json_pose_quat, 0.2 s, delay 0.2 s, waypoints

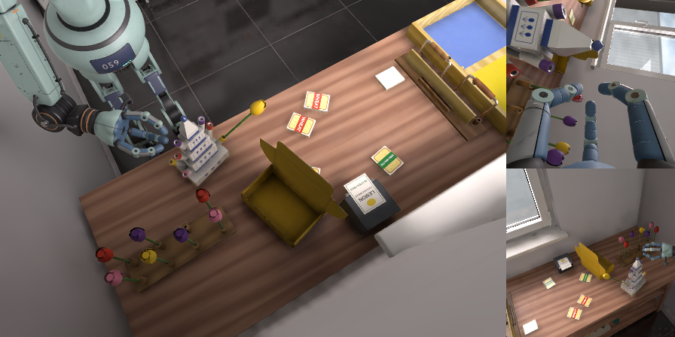R 556 15 290, 68 71 -19, 40 -14 91, 28, tips 0 -22 146, 19 11 147, -18 11 146. Base. Camera 984 46 1007, -32 16 -93, 52 86 -3
{"arm": {"position": [0.556, 0.015, 0.290], "rotation": [0.117, 0.419, 0.647, 0.627], "gripper": 0.028, "thumb": [0.000, -0.022, 0.146], "index": [0.019, 0.011, 0.147], "middle": [-0.018, 0.011, 0.146]}, "base": [0.000, 0.000, 0.000]}

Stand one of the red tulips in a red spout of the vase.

{"arm": {"position": [0.610, -0.017, 0.214], "rotation": [0.061, 0.389, 0.624, 0.675], "gripper": 0.027, "thumb": [0.000, -0.023, 0.146], "middle": [-0.018, 0.010, 0.146]}, "base": [0.001, 0.000, 0.000]}
